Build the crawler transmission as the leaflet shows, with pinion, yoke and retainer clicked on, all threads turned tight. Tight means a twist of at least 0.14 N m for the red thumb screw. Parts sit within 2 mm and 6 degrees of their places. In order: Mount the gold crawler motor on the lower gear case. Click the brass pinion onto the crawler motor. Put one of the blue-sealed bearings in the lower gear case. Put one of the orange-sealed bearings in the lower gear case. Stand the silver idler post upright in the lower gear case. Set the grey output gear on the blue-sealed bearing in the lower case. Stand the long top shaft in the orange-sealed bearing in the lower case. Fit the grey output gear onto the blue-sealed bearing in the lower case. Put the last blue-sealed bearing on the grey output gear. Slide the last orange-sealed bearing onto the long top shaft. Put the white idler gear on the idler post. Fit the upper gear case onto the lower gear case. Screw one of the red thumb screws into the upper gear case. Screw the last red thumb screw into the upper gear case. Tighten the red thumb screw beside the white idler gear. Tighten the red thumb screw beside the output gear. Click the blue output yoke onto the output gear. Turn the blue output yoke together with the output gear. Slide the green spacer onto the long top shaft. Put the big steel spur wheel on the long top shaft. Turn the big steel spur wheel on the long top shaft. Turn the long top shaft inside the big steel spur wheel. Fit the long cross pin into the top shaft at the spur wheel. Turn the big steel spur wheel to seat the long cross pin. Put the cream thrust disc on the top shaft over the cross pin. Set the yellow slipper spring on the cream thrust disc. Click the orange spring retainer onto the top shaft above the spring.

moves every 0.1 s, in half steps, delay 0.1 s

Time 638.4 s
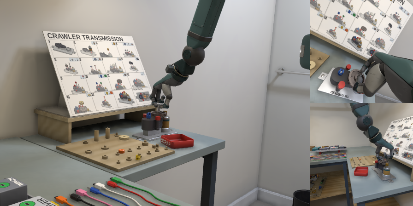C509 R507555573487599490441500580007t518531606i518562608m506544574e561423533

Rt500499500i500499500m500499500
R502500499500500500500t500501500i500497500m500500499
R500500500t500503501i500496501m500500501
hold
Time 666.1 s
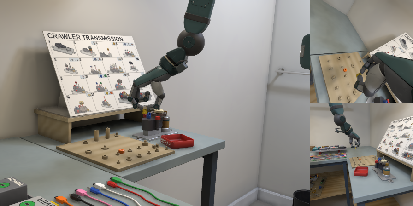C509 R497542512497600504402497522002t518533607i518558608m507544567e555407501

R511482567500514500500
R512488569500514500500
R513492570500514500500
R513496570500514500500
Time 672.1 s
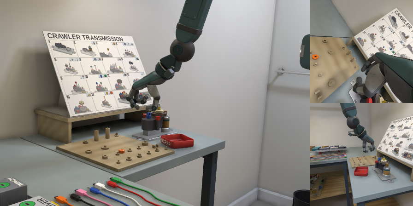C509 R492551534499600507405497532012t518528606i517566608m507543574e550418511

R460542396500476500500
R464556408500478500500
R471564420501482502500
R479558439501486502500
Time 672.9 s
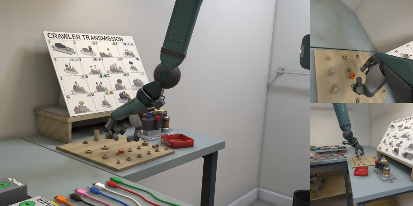C509 R481569507498600508400497509012t518528606i517566608m507543574e540434498

hold
hold
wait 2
R500514500
R500528500
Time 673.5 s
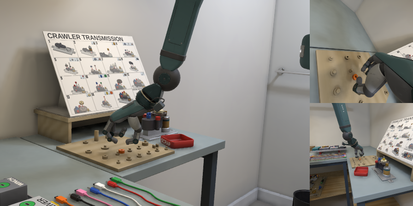C509 R481569507497600508400497509012t518528606i517566608m507543574e539435498

R500530500
R500522500
R500512500
hold
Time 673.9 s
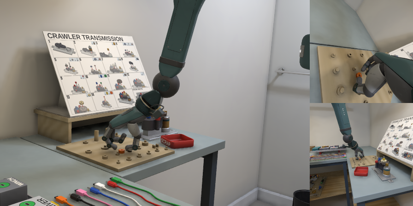C509 R481575507497600508400497509012t518528606i517566608m507543574e538440498

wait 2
Rt500505500i501495500
hold
Ri501494500
Rt500502500i500495500
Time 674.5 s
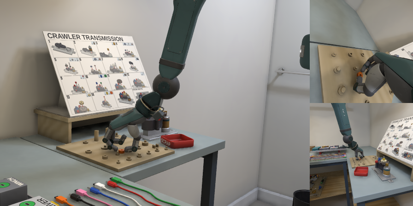C509 R481575507497600508400497509006t518532606i518561608m507543574e538440498

Rt500499500i500498499
Rt500501498i500497497m500500498
R502494499t500503498i501495497m500500497
R502484499i501496499
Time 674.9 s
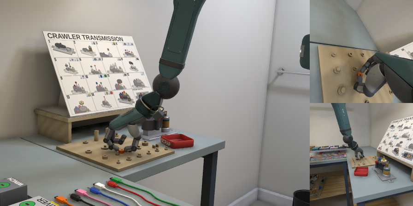C509 R481575507497600508400497509005t518531606i518560607m507543573e538439498

R500476500t501504499i501495499m500500497
R500474500t500504498
R498478501t500506497i501493497m500500497
hold
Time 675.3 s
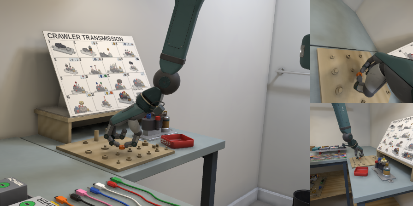C509 R481570506497600508400496509005t518532607i518560609m507544570e539435498

R500498500t500507496i501492496m500500498
hold
Rt501508496i502491495m500501498
R503490505
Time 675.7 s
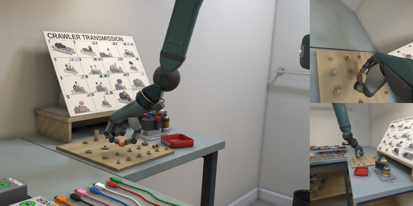C509 R481569506497600508400497509005t518532607i518560609m507544567e539434498

R505472513500502500500t501510495i502490495
R509448525500506500500
R514428535500508500500i502489494m500500498
R517416545500510500500t500511494i502488493
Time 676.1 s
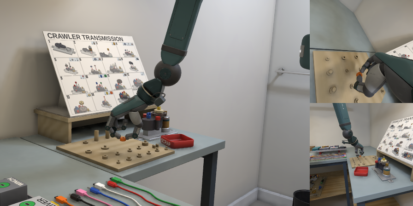C509 R482562510497600508401496512005t518532607i518560609m507545566e543426500

R519412553500512500500
R524422566499514498500t501512493i502487493m500500499
R531434579501516497500
R535454590500518500500
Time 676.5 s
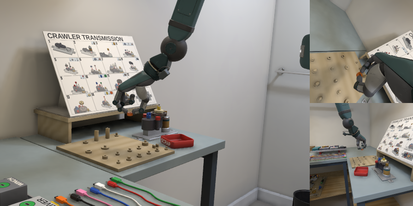C509 R487545521498600508402497521005t518532607i521559609m507545564e552412505

R537470598500522500500
R540486604500522500500
R541496605500522500500
R541504605500522500500
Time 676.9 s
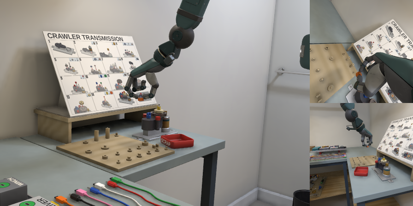C509 R494540541499600508406496535004t518533607i523559609m507545564e558409514

R541510605500522500500
R540516601502520499500
R538522593502518499500
R533524578500516500500
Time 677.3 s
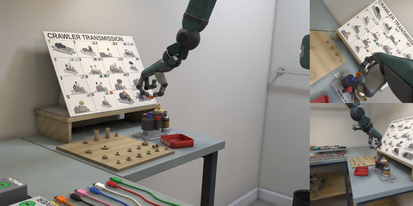C509 R502542561501600508413497549004t518533607i523559609m507545564e562413524

R523520560500512500500
R517514541500508500500
R511508526
R508506514502502499500t502512494i498487491m500501499
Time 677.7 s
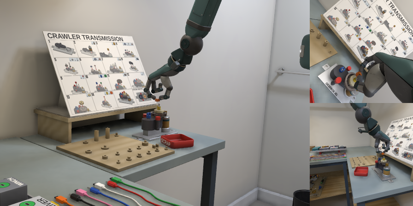C509 R507546572502600508417497556004t518533607i523559609m507545564e563416529

hold
R501500502
hold
hold
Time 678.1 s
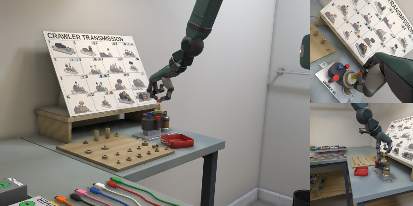C509 R507547573502600509417497556005t519532607i518559609m507545563e563416530

Rt502509495i502491495
Rt501506496i501494497
hold
hold
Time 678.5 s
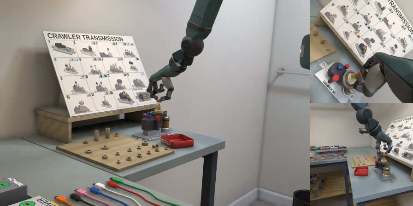C509 R507546573502600509417497556005t520532607i518559609m507546563e563416530

R500506500t500506497
R500510500
R500512500
R500510500
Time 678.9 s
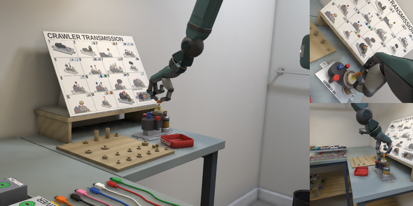C509 R507548573502600509417497556005t519532607i518559609m507546563e563418530

R500506500
hold
hold
hold
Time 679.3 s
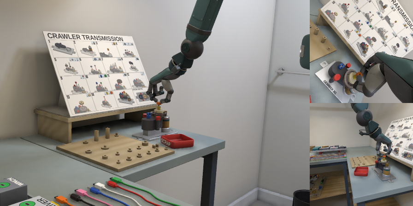C509 R507549573502600509417497556005t519532607i518559609m507546563e562418531

R500508500t500508496i502491495
R500516500t500510495i502490494
R500518500
R500520500t500511495i502489494
R500526500t501513494i503487493
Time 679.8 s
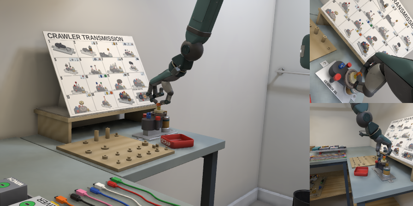C509 R507550573502600509417496556006t519532606i518560608m507546563e562420531

R503530501t500514493i503484492
R503530501t501516492i503483491
R502528499499500498500t501518491i501481490
Rt502520490i503479489
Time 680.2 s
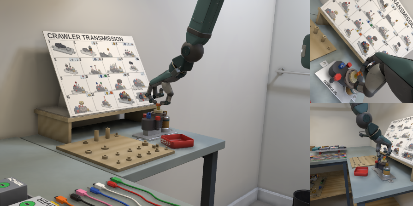C509 R507551573501600509417496556006t517532606i519561607m507546563e561420531

hold
R503526501t502518491i503480490
R503520501t502514494i503484493
R504512503t502512495i502486494
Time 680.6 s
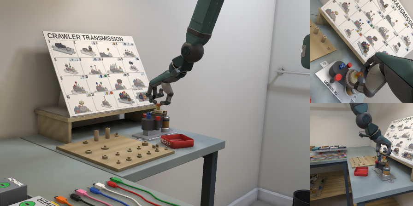C509 R507551573501600509417495556006t517532606i518561607m507546563e561420531

R504506503t502510496i502488495
R503500501t502509497i502489496
R501498502t502508496i502490496
R501498502t501507496i502491496
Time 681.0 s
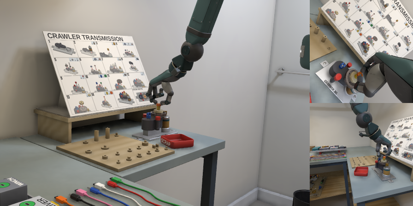C509 R507550573502600509417496556006t518532607i518560608m507546563e562419531

R501498502t500507496i501492496
Rt500506497
Ri501493497
R500502500
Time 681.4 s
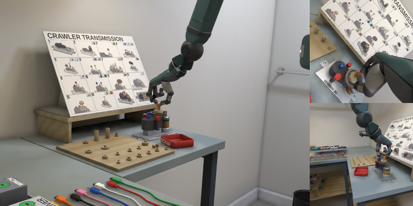C509 R507550573502600509417497556005t518532607i518559608m507546563e562419531

hold
hold
hold
hold
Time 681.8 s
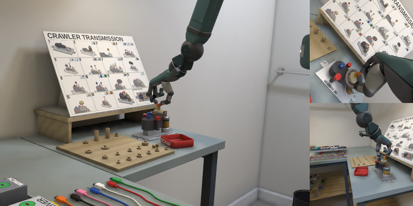C509 R507550573502600509417496556005t518532607i518559609m507546563e562419531

hold
Rt500503498i501496498
Rt500501500i500499500
Rt500498500i500502500
Rt500495501i500504500
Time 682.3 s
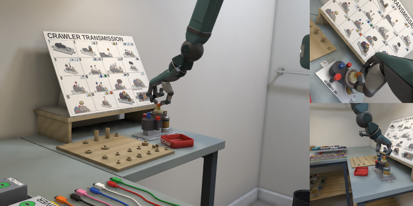C509 R507550573502600509417496556006t518532607i518560609m507546563e562419531

Rt499491500i499511500m500499502
Rt498487501i498518499m500498506
Rt498489501i498513499m500498507
Rt498494499m500499507
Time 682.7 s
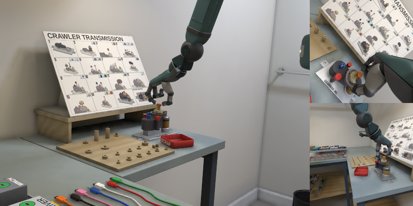C509 R507551573502600509417496556023t517521608i517574608m507544567e562420531

Rt499498499m500500505
Rt500500499m500500504
hold
hold
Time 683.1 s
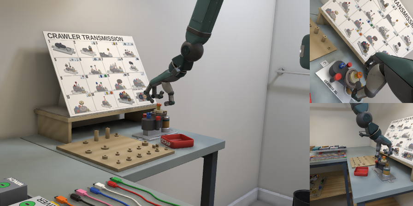C509 R507551573502600509417496556028t516517607i516577608m507543574e562420531

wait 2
R503492501
R504480500498502501500
R510468497496506502500
R520460494494510501500
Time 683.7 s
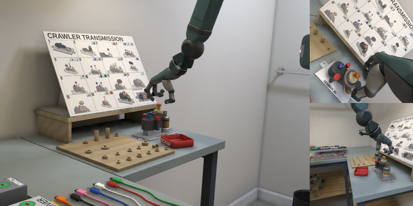C509 R508547573501600508418497558028t516517607i516577608m507543574e563416530

R528458492492512502500
R529462491491512500500
R526470493491512500500
R520478494494510501500
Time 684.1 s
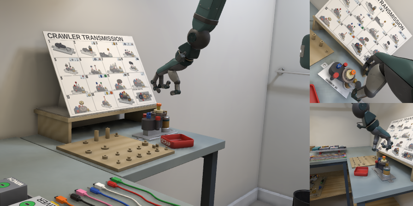C509 R514539571500600502424499564028t516517607i516577608m507543574e568408528

R513486495496506500500
R506494499
hold
hold
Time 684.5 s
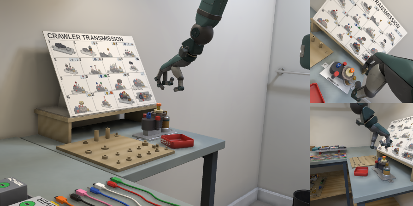C509 R515537570500600500425500566028t516517607i516577608m507543574e569407527

hold
hold
hold
hold
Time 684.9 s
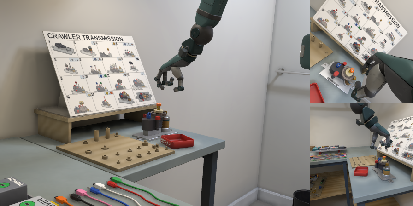C509 R515537570500600500425500566028t516517607i516577608m507543574e569407527

hold
hold
hold
hold
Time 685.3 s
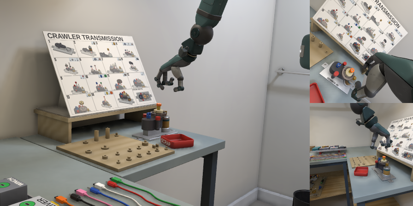C509 R515538570500600500425500566028t516517607i516577608m507543574e569407527

done
